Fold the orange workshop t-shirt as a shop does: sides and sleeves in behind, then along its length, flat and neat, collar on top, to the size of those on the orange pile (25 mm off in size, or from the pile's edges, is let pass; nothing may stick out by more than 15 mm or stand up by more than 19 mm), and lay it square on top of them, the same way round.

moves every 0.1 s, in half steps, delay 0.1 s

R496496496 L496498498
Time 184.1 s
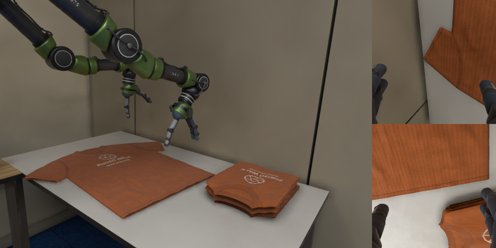C514 R499582502500600500574500567126t500425646i512574647m488574647e449496462 L437571604536588532435548441126t500575645i512426647m488426647e364508538

R495498497501500498500 L495500497500498500500
R496502498 L491502496500494500500
R496508498504500496500 L482506491500488500500
R499512497509502491500 L473510487499480502500
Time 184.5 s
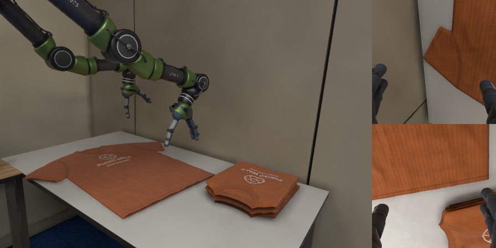C514 R499583502501600500574499567126t500425646i512574647m488574647e449497461 L437571604535588533436548440126t500575645i512426647m488426647e364509538

R498520495512502488500 L461516480496472503500
R498524495514502485500 L453518479496466503500
R497526492515504483500 L445524475496462503500
R493528488516504481500 L443526476496460503500
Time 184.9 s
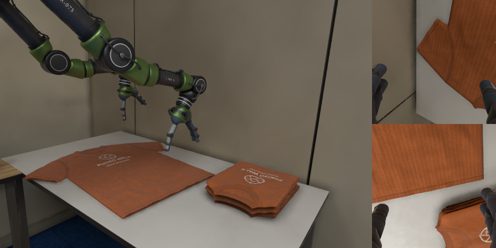C514 R499586502507599507574490566126t500425646i512574647m488574647e445503458 L430574601528589537446546430126t500575645i512426647m488426647e361512535

R485528477517506479500 L441528475496460503500
R475528465517506479500 L441528475496460503500
R463528453518506478500 L440528473495460502500
R455526442518508478500 L437528473496458500500
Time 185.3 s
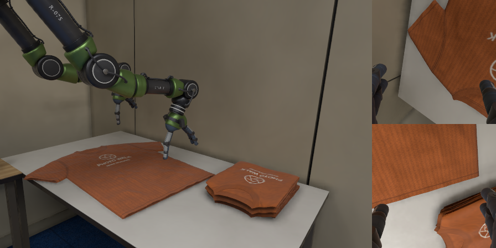C514 R497591499519597516574475562126t500425646i512574647m488574647e435515449 L421579598518590540463544418126t500575645i512426647m488426647e355518530

R449524437517508479500 L441528475496462500500
R449520437516508481500 L446526478497466501500
R457516447512506484500 L458522481497474501500
R469512460508504488500 L469514487497480501500
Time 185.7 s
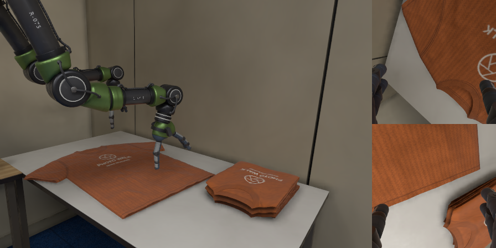C514 R490595489531592524573461556126t500425646i512574647m488574647e419527435 L411584594509591541482542411126t500575645i512426647m488426647e348522526

R480506477506502492500 L482508491
R490502488 L491504496
L496502498500498500500
hold
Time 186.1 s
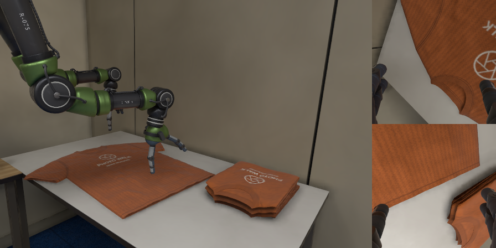C514 R487596485536590526572456553126t500425646i512574647m488574647e411530428 L408585592506591540487541409126t500575645i512426647m488426647e346524524

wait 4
R497498496 L497496496
hold
hold
hold
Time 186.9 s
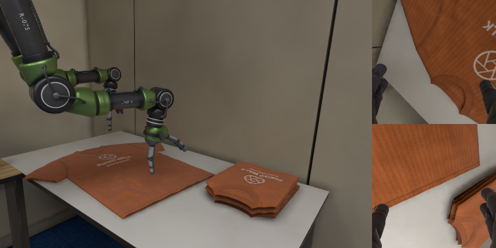C514 R486596485536590526572456553126t500425646i512574647m488574647e410530428 L408585592506591540488541409126t500575645i512426647m488426647e346524524

R498498499500502500500t500501500i500499500m500499500 Lt500499500i500501500m500501500
R498500499499504502500t500509500i500491500m500491500 L495500497500496500500t500491500i500509500m500509500
R496500498499508502500t500512500i500488500m500488500 L491502496497492501500t500488500i500512500m500512500
R494500495497518505500t500511500i500489500m500489500 L484506492496484500500t500489500i500511500m500511500
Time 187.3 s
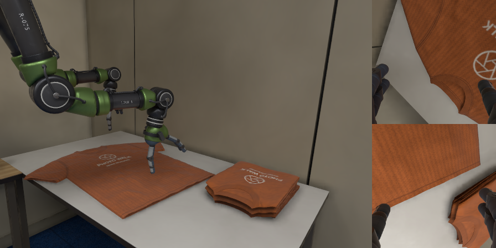C514 R486596485535590526573456553121t500430646i512568647m488568647e410530428 L407585592505591540489541409122t500570646i512431647m488431647e346524524

R490502488495526506500t500510499i500490499m500490499 L478510487493476501500t500489500i500511500m500511500
R487504485494534508500t500511500i500489500m500489500 L470514483491468500500t500489500i500511500m500511500
R486504484495540511500t500511500i500489500m500489500 L467514481491462500500t500489500i500511500m500511500
R486504484496544512500t500512500i500488500m500488500 L466516479489460499500t500489500i500511500m500511500
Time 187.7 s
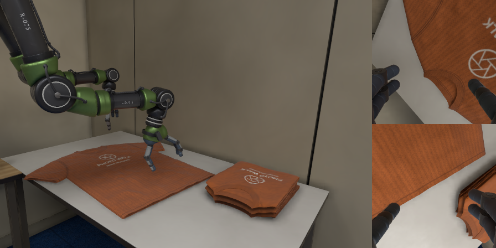C514 R485597483535592518582460542094t500444646i512555647m488555647e411530428 L404587590499593537502537407094t500556646i512445647m488445647e344525523

R487504485496544512500t500511500i500489500m500489500 L464516478490458497500t500489500i500511500m500511500
R487506485496544512500t500511500i500489500m500489500 L463516480490458497500t500489500i500511500m500511500
R487506485496544512500t500511500i500488500m500488500 L463516480490458497500t500489500i500511500m500511500
R487506485498546513500t500501500i500499500m500499500 L463518480490458497500t500493500i500506500m500506500
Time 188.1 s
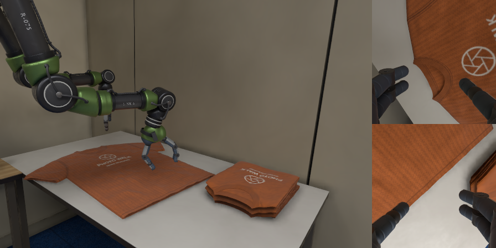C514 R483598481532594507592467520068t500457646i512542647m488542647e412530429 L398590587492595530525531408069t500543646i512458647m488458647e341526522

R487504485499546511500t500509499i500493499m500493499 L465516480491458496500t500492499i500507499m500507499
R487504485501546512500t500503500i500496500m500496500 L465516480491460496500t500497500i500503500m500503500
R487504485502544510500t500505500i500495500m500495500 L467516481492460494500t500492498i500506499m500506499
R487506485502544510500t500509498i500493499m500493499 L467516481492460494500t500480495i500515497m500515497
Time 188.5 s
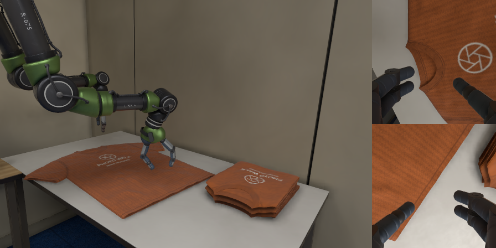C514 R481599478527596499596473495054t500464645i512535646m488535646e413529428 L392593584488597522546526415054t500536645i512465646m488465646e337528519

R489506486502544510500t500520495i500485497m500485497 L467516481494458495500t500496500i500503500m500503500
R490506484502546510500t500505499i500496499m500496499 L467514481494458495500t500505502i500498501m500498501
R490506484503546508500t500494502i500504501m500504501 L467516481494460495500t500511503
R489506486503546508500i500508502m500508502 L469514482494460495500t500506501
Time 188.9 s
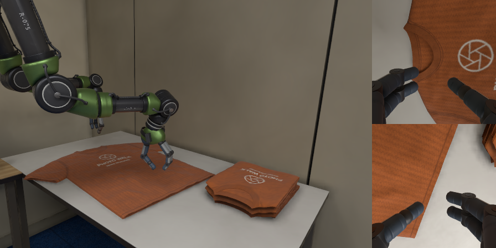C514 R479600476520598493593479470033t500476643i512526645m488526645e412530427 L387596581486598515566520428044t500530645i512469646m488469646e332530515

R489506486505546507500 L469514482496460496500
R489506486505546507500 L470512485496460494500
R489506486504546506500t500499500 L470514483496460494500
R491506487504546504500 L470514485496460494500
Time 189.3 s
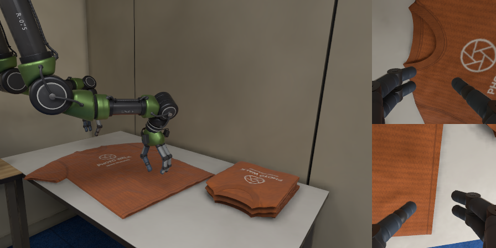C514 R477602473514599491582484446049t500466646i512533647m488533647e411530425 L382598578487599509582516445050t500534646i512467647m488467647e328531511

R491508487504546504500 L470514483498460495500
R491508487504546504500 L470512485498460495500
R491506487504544504500 L472512484498460495500
R491506487505544503500 L472512484498460495500
